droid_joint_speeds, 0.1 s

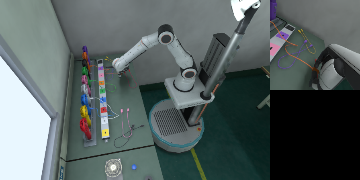R joints 17 30 105 149 -67 -36, 546 -304 61, 1 -6 -100, -33 -94 5, 2, tips 24 49 154, 25 83 157, 9 62 97, -14 58 86, -31 57 78. Torso joints 479. Base. Camera 669 787 1137, -15 -62 -77, -97 24 -1

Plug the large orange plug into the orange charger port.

[-0.01, 0.17, -0.37, -0.14, 0.19, -0.30, 1.00, 0.000, 0.000, 0.000, 0.000, 0.000, 0.000, 0.000, 0.000, 0.000, 0.000, 0.000, 0.000, 0.000, 0.000, 0.000, 0.000, 0.000, 0.000, 0.00]
